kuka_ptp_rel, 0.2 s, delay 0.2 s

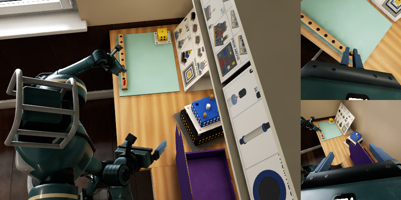R joints 84 38 -31 128 -90 89 9, 364 -61 516, 46 69 -56, 89 -32 33, 110. L joints -39 30 49 126 -139 77 14, 271 534 115, 46 26 -85, 48 -88 0, 12. Torso joints 410. Base. Camera 357 -547 1623, 2 51 -86, 100 -7 -1

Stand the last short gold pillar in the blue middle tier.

L: PTP_REL {A1 6.72, A2 7.63, A3 -5.10, A4 0.61, A5 -0.59, A6 6.48, A7 9.21}
L: GRIP(7.9)
